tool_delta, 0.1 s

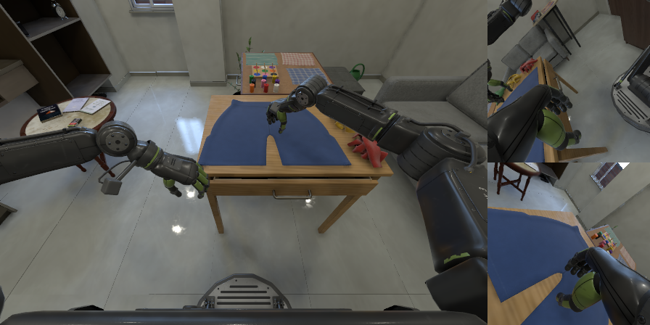R 124 437 552, 4 100 6, -48 -4 88, 45, tips 15 17 125, 21 77 126, 4 77 125, -12 77 121, -27 80 109. L -154 445 258, 0 100 -1, -100 0 0, 45, tips 15 -17 124, 21 -77 125, 4 -77 125, -12 -78 122, -28 -79 109. Base. Head 0 50. Camera 1335, 0 77 64, 100 0 0

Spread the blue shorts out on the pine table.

R501536500502497492501t500500500r500500500l499500500 L500500500t500500500i500501500m500500500r500500500l500500500 B500500500
